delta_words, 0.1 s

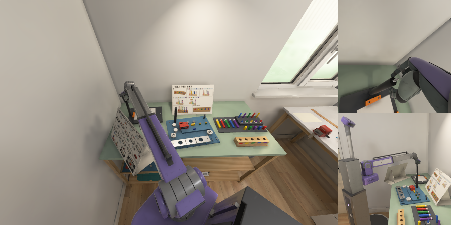R -391 647 828, 0 100 0, -75 0 66, 8, tips 9 28 122, 23 68 123, 7 34 82, -8 30 75, -17 31 65. Base. Head -49 44. Camera 1667, 0 69 72, 100 0 0

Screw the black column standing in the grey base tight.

R right 0 tipaway 0 close 8t491508500i508492500m500500500r500500500l500500500 B500500500
